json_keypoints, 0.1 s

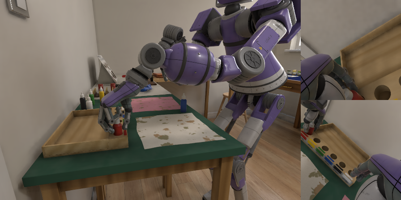R 494 -31 149, 0 0 -100, 100 0 0, 96, tips 15 -12 123, 23 106 124, 6 106 125, -10 40 66. L 712 183 57, 0 0 -100, -100 7 0, 23, tips 15 -26 125, 24 -65 125, 6 -64 125, -10 -43 56. Base. Camera 797 637 259, -38 -89 -26, -92 40 -3
{"right": {"points": [493.9, -31.3, 269.0, 435.9, -31.3, 149.0, 551.9, -31.3, 149.0], "thumb": [15.0, -12.3, 123.0], "index": [23.3, 105.5, 124.3], "middle": [5.9, 106.1, 125.3], "ring": [-10.1, 40.2, 66.5]}, "left": {"points": [712.2, 183.3, 176.8, 691.0, 184.7, 56.8, 733.9, 181.5, 56.9], "thumb": [15.3, -26.4, 124.5], "index": [24.1, -65.1, 125.5], "middle": [5.8, -63.9, 125.5], "ring": [-10.1, -43.4, 56.0]}, "base": [0.0, 0.0, 0.000]}

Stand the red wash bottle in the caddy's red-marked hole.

{"right": {"points": [493.9, -31.3, 269.1, 435.9, -31.3, 149.0, 551.9, -31.3, 149.1], "thumb": [14.9, -11.9, 123.1], "index": [23.1, 105.6, 124.3], "middle": [5.9, 106.2, 125.3], "ring": [-10.1, 40.2, 66.4]}, "left": {"points": [712.1, 183.1, 177.0, 689.0, 184.8, 57.0, 735.9, 181.5, 57.1], "thumb": [15.3, -24.5, 124.5], "index": [24.1, -68.1, 125.5], "middle": [5.8, -65.8, 125.5], "ring": [-10.1, -42.6, 56.7]}, "base": [-0.1, -0.2, 0.000]}
